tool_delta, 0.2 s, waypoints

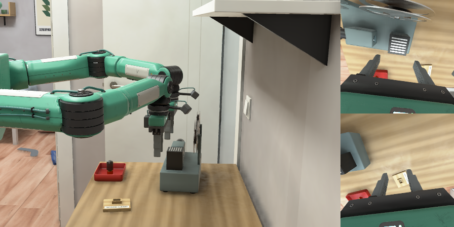R -32 412 1350, 0 100 0, -11 0 -99, 46. L 1 403 1541, 0 100 0, -13 0 -99, 82. Base. Camera 1414, 0 21 98, 100 -1 0

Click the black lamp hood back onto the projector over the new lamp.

R500499500 L482499489500499500500 B500500500
